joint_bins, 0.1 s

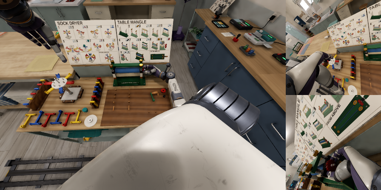R joints 4 19 31 74 98 -51 9, 570 -432 137, 59 81 -1, 80 -58 -18, 36, tips 15 20 125, 23 71 126, 7 71 126, -10 43 56, -22 42 51. L joints 105 18 -78 94 70 -96 73, 563 -5 477, 0 0 -100, -100 0 0, 96, tips 15 12 123, 21 -106 124, 4 -106 125, -13 -107 122, -28 -104 102. Torso joints 819. Base. Head -39 57. Camera 104 -44 691, 42 -34 -84, -63 -78 0

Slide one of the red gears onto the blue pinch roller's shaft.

128 128 128 128 128 128 128 109 128 126 128 128 130 128 128 130 128 128 128 128 128 128 128 128 128 128 128 128 128 128 255 128 128 128 128 128 128 128 128 128 128 128 128 128 128 128 128 128 128 128 128 128
